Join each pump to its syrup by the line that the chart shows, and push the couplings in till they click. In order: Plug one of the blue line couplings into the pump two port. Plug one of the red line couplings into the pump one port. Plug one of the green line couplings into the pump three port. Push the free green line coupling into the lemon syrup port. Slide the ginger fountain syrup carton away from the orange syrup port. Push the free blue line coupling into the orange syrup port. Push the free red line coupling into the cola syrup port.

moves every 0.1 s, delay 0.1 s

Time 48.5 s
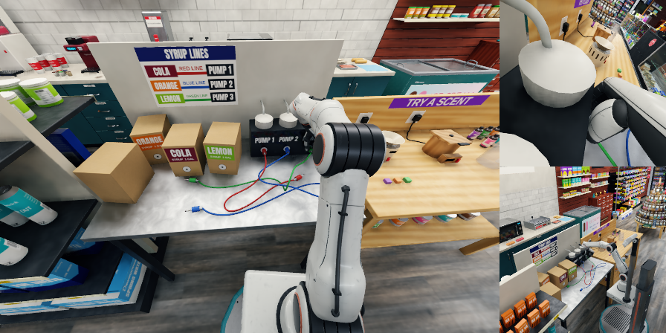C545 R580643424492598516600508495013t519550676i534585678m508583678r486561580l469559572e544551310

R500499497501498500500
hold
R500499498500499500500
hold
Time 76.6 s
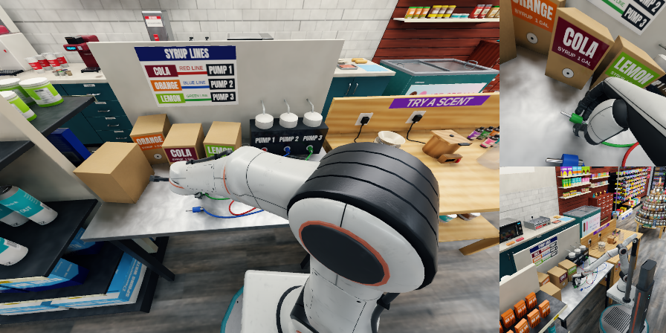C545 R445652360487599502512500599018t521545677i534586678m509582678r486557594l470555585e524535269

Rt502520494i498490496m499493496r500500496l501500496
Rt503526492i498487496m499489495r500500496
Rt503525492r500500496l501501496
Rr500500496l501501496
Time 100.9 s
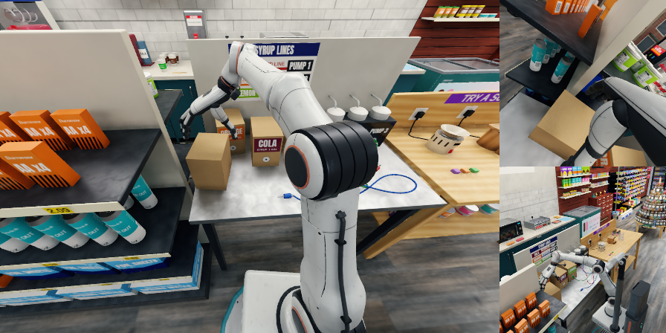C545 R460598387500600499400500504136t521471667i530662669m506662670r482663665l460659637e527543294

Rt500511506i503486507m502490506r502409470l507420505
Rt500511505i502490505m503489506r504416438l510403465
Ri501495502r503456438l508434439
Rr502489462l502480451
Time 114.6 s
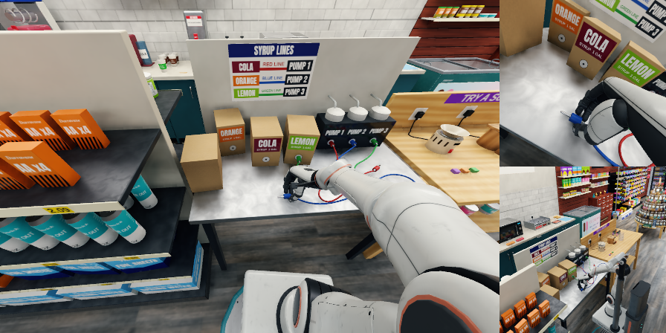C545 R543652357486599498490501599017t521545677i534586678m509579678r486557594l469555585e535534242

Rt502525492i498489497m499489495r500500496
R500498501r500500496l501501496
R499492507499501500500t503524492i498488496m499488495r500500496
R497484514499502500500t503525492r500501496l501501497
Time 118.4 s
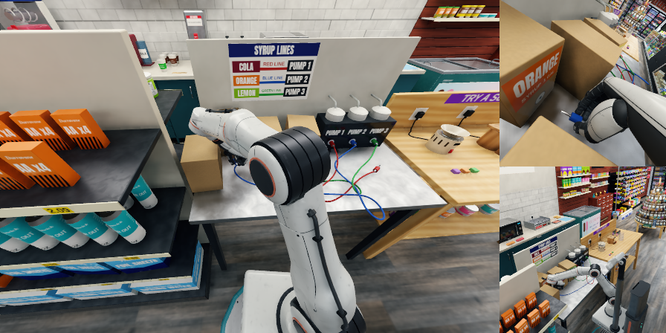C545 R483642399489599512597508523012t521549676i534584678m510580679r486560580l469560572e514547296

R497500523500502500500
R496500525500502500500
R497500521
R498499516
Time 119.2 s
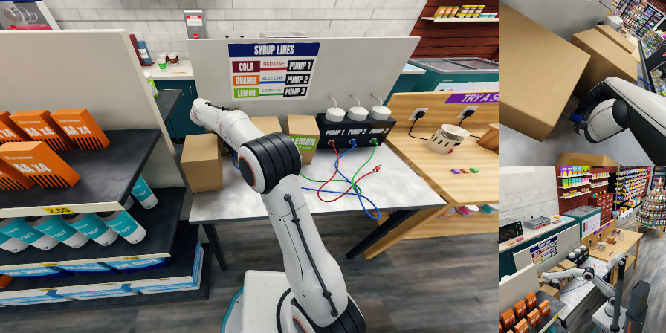C545 R480642414490599511598508520012t521549676i534584678m510580679r486560580l469560572e508557308

R499498504
R499497504
R499497503
R499498504
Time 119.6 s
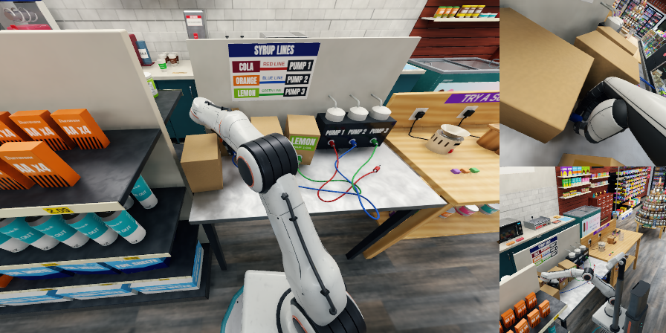C545 R480642416490599511598508520012t521549676i534584678m510580679r486560580l469560572e508559310

R500499504
R500500504
hold
hold
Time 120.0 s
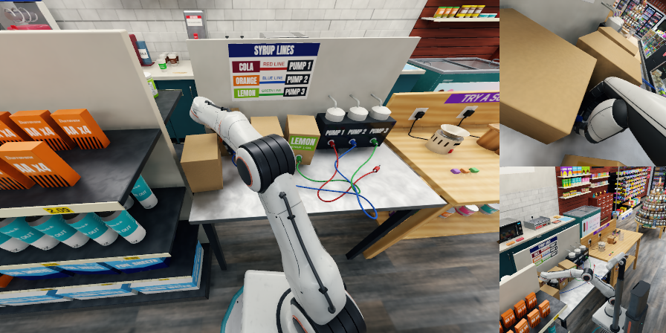C545 R479643418490599511598508519012t520549676i533584678m510580679r486560580l469560572e507561311

R501499499
R502500497
R501499497499501500500
R500498498497502500500
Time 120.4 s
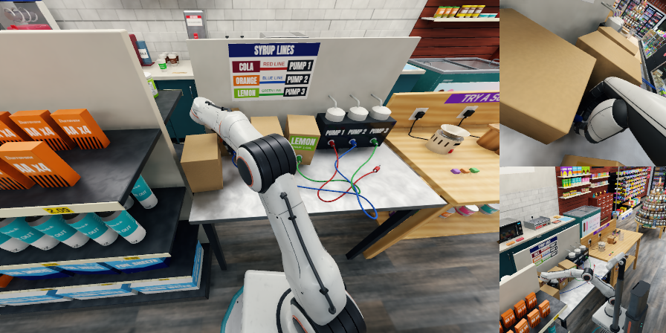C545 R480643417490599511598508520012t521549676i534584678m510580679r486560580l469560572e507560310

R500498500
R500499502
R500499504
R500499504
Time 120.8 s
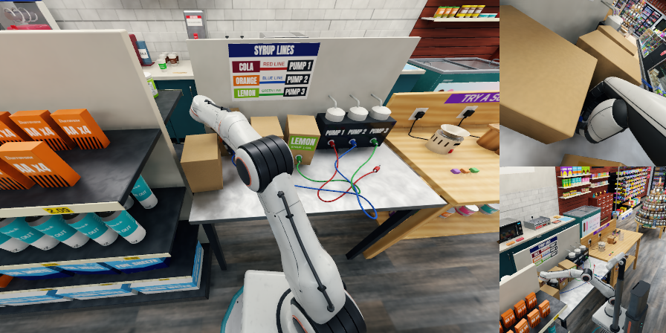C545 R479642417490599509598508518012t520549676i534584678m510580679r486560580l469560572e506562312

hold
R500498503
hold
hold
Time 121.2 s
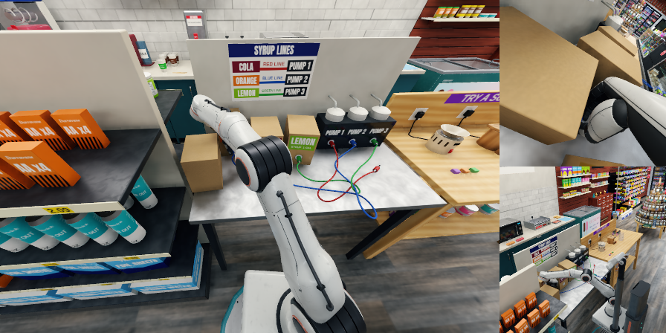C545 R479642418490599509598508518012t520549676i533584678m510580679r486560580l469560572e506563313

hold
hold
hold
R499499502501500500500
R498499504
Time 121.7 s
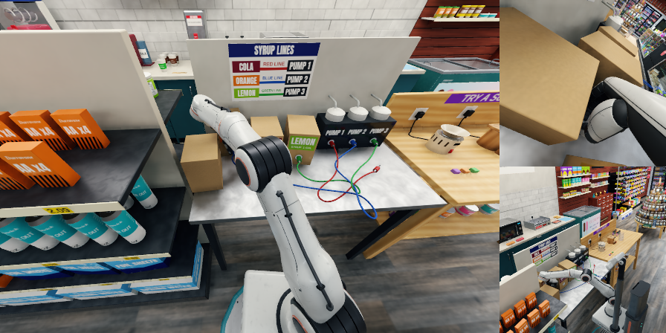C545 R479642419490599509598508518012t520549676i533584678m510580679r486560580l469560572e506563313

R498499505501501500500
R497498506
R497498507
R497498508
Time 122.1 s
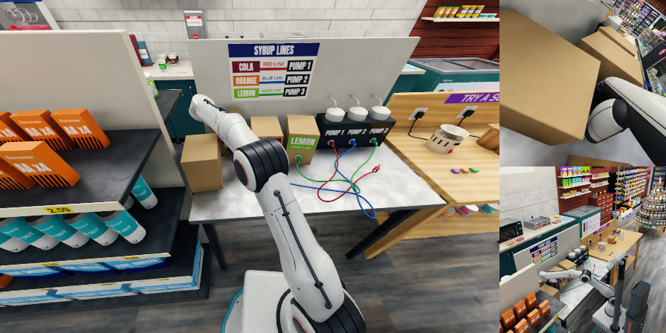C545 R478642420491599509598508516012t520549676i533584678m510580679r486560580l469560572e505565315

R497499509
R498501508
R500499506
R500498506501498501500
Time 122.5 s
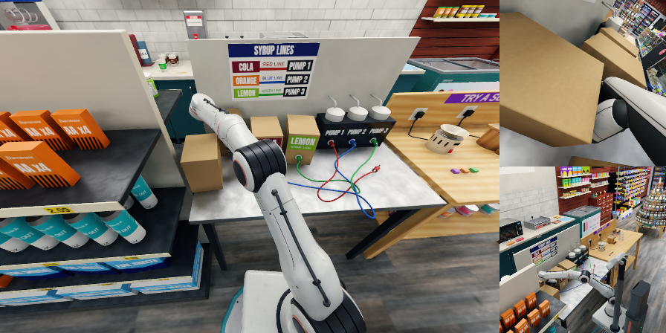C545 R478642422491599509598508516012t520549676i533584678m510580679r486560580l469560572e504567317

R499499506501499501500
R497499506
R497499507502500500500
R497500509
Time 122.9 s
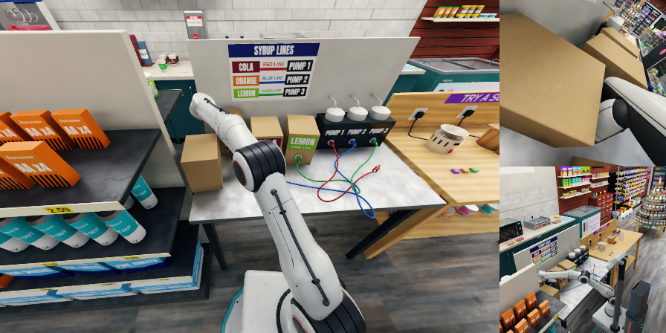C545 R478642423490599509598508516012t519549676i533584678m510581679r486560580l469560572e504568318

hold
R498500507
R500500503
R501500500501498500500
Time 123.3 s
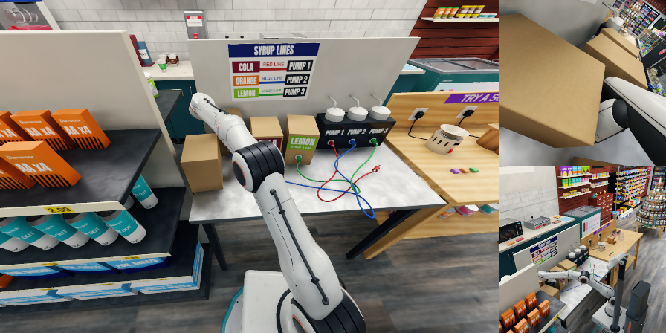C545 R477642423490599509598508516012t519549676i533584678m509580679r486560580l469560572e504569318

R502500498
R502501498501498501500
R502501498
hold
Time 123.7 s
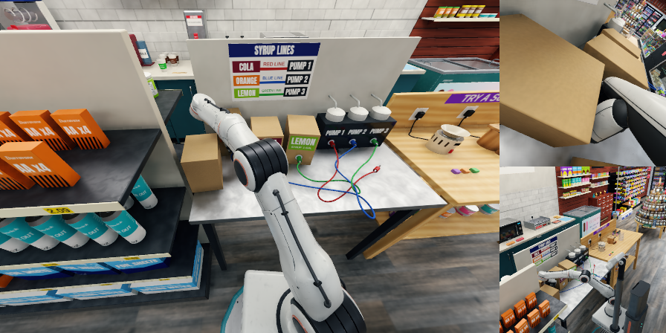C545 R478642422490599510598508519012t521549676i534584678m510580679r486560580l469560572e505566316

hold
R501500499t503524492i498489496m498488494l500500501
R501498498t502511496i499497498m499498496r500498503l501499502
R503488493t501497500i500505500m499509499r500497509l501498506
R505476488501500500500t501492500i500508500m500512499r500497512l501497507
R504460486504499501500t500489501i500508501m500512501r500499509
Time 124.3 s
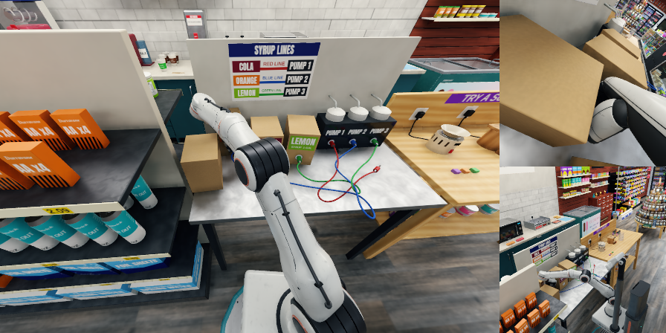C545 R478641421490599510598508519012t522550676i533585677m509582677r486558584l469558575e506564314

R501451486506499502500t500493501m500505501r500501505
R502445486507500501500i500501500r500500502l500500502
R507443488508501500500l500500502
R519446490507504499500l500500502
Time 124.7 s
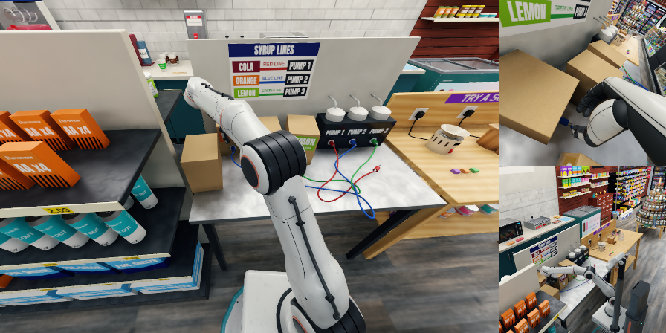C545 R479621416487597519598509520032t522540677i533593678m509593678r486557593l469556581e510553304

R533454491504506498500l501500502
R545467493502508498500l501500502
R554478495501510498500
R559488497500510498500l500499501
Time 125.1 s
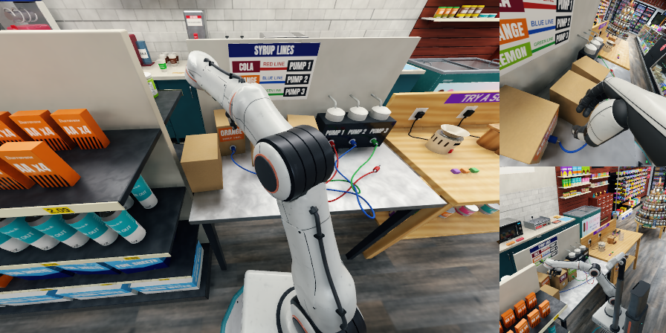C545 R492600413491596527599506513032t522540677i533593678m509593678r486557594l470556583e517546296

R560494497499510499500
R562498496499510499500
R561499495498510499500
R561500494498510499500
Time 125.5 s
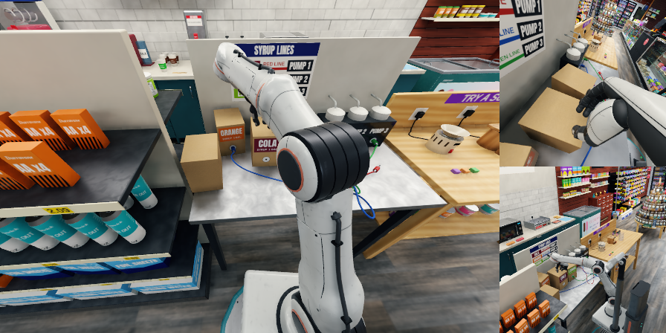C545 R518597412496596528600505499032t522540677i533593678m509593678r486557594l469555584e525542293

R560501494499511499500
R560501494499511499500
R561501493498510498500
R561501493499510499500
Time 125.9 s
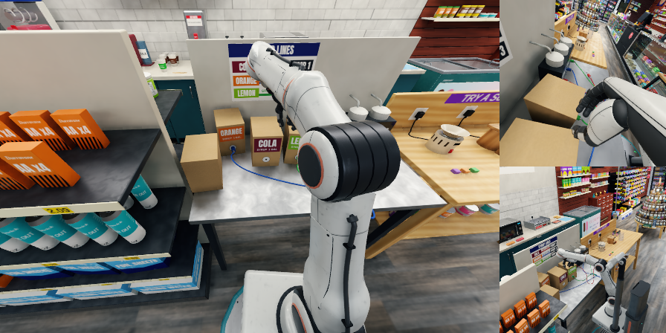C545 R544597410500596527598505483032t522540677i533593678m509593678r486557594l469555584e532541292

R561502492499511499500
R561503492499511499500
R560504492499510499500
R559508491498510499500
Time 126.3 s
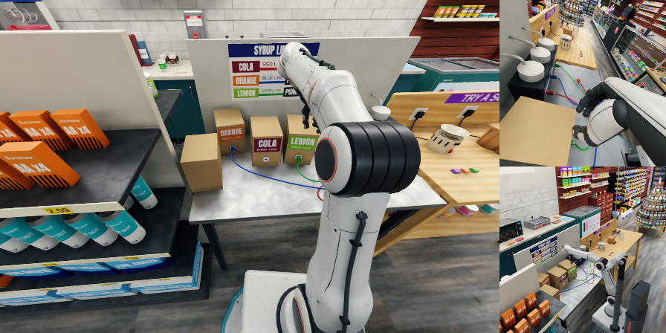C545 R571598407504597525595505468032t522540677i533593678m509593678r486557594l469555584e538541293

R558512490498511499500
R556517490499511499500
R555520490499511499500
R555522490498511499500
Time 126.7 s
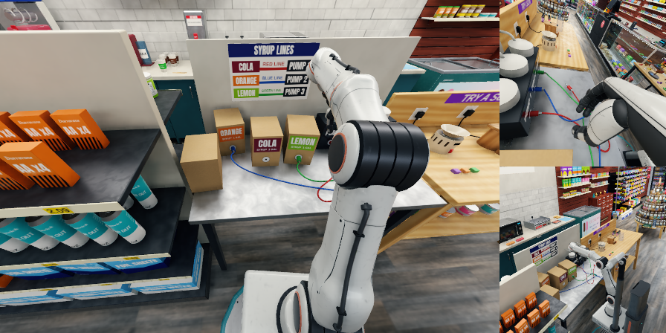C545 R596604403507597522589504454032t522540677i533593678m509593678r486557594l469555584e545543297

R554523490498511499500
R553524490498511499500
R553524490498511499500
R553525490498512500500
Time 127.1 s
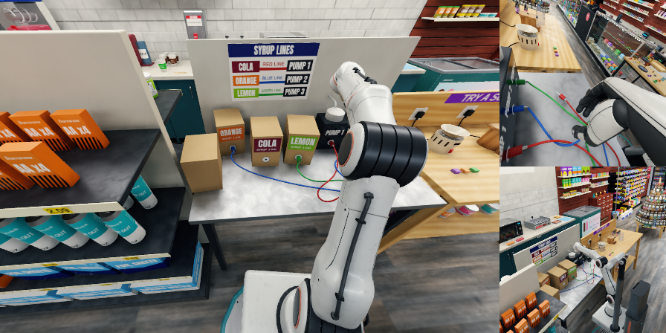C545 R620614398510598517580502440032t522540677i533593678m509593678r486557594l469555584e554549304

R553525491497512500500
R550528492497511501500
R543531494497510501500
R528531496498507500500
